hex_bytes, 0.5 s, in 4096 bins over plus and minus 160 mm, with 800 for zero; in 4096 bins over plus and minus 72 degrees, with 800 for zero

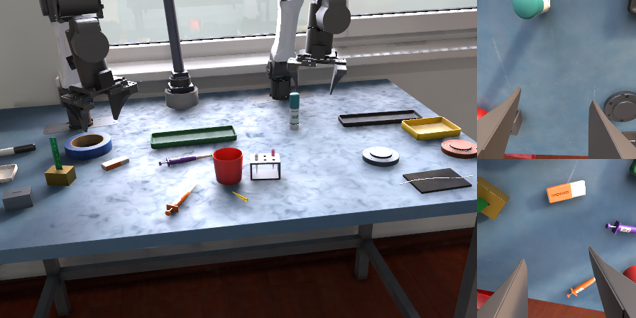R -305 359 911, 12 99 -2, 73 -8 68, 68. L 164 355 1055, -8 99 -8, 98 6 -16, 75. Camera 492, -2 45 89, 100 4 0

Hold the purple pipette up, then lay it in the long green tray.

693B55A1072971B43E5556624E97AC8D071FBB6638
